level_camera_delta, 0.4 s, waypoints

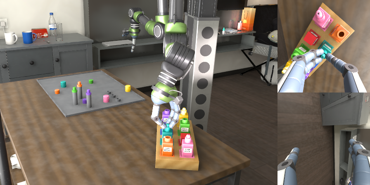R -65 455 2176, -33 77 54, -40 -63 66, 126, tips 0 -75 146, 12 74 147, -12 74 147. L 105 468 920, 14 99 5, -87 15 -47, 5, tips 0 12 145, 12 -9 146, -12 -10 146. Base. Camera 574, 1 36 93, 100 -2 0

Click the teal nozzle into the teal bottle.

R500499499500500500500 L501503502501500500501t500501500i500499500m500499500 B500500500
